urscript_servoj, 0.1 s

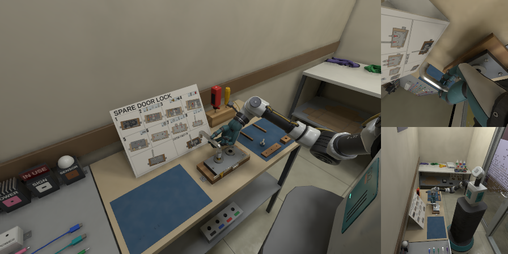R joints 14 38 99 91 -82 117, 491 -221 923, 28 96 8, 4 7 -100, 14, tips 15 32 124, 24 61 125, 6 61 124, -10 43 56, -22 42 51. Torso joints 338. Base. Camera 175 288 1452, 52 -60 -61, -77 -64 -3
servoj([0.2505, 0.6594, 1.7345, 1.5849, -1.4376, 2.0455])
rq_move(218)
set_thumb([0.015, 0.032, 0.124])
set_index([0.024, 0.061, 0.125])
set_middle([0.006, 0.061, 0.124])
set_ring([-0.010, 0.043, 0.056])
set_little([-0.022, 0.042, 0.051])
set_torso([0.338])
set_base([0.000, 0.000, 0.0000])

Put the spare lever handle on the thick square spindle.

servoj([0.2456, 0.6530, 1.7256, 1.5797, -1.4356, 2.0324])
rq_move(255)
set_thumb([0.017, 0.049, 0.119])
set_index([0.023, 0.053, 0.123])
set_middle([0.006, 0.054, 0.121])
set_ring([-0.011, 0.042, 0.056])
set_little([-0.021, 0.041, 0.052])
